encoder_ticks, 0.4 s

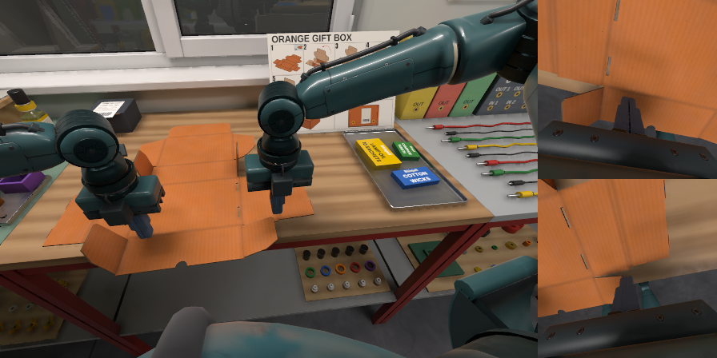R joints 117 35 -118 116 105 -70 82, 392 -128 857, 1 0 -100, -16 -99 0, 0. L joints 100 37 -103 109 95 -81 62, 425 129 836, 0 1 -100, -15 -99 -1, 0. Torso joints 275. Base. Camera 109 -24 1209, 70 -21 -68, -29 -96 0
3378,2447,700,3370,3241,1249,2983,0,3180,2471,880,3285,3127,1122,2749,0,275,0,0,2048

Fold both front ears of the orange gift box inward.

3379,2461,696,3398,3231,1252,2998,0,3180,2470,880,3283,3128,1122,2748,5,276,0,0,2048
